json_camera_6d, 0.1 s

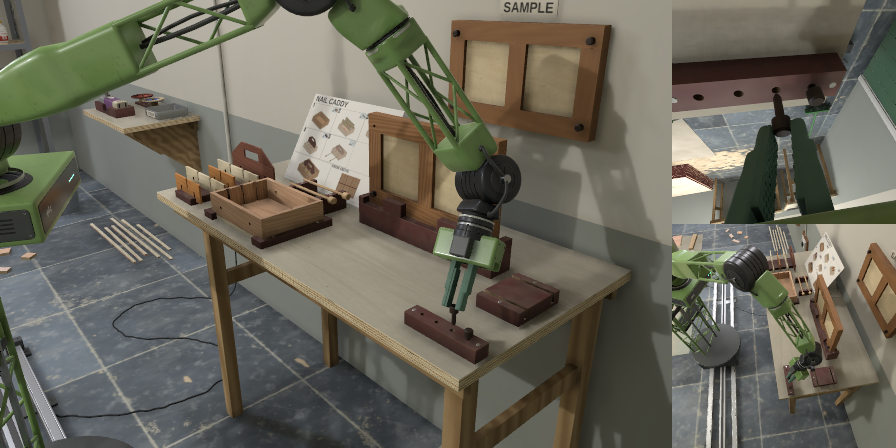R 204 153 1006, -28 96 -8, 80 18 -57, 14. Base. Camera 609, -3 -92 -39
{"arm": {"position": [0.204, 0.153, 1.006], "rotation": [0.529, 0.227, 0.818, 0.801, 0.184, -0.570], "gripper": 0.014}, "base": [0.000, 0.000, 0.000]}

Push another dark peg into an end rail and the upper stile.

{"arm": {"position": [0.208, 0.122, 1.011], "rotation": [0.576, 0.115, 0.810, 0.803, 0.110, -0.586], "gripper": 0.000}, "base": [0.000, 0.000, 0.000]}
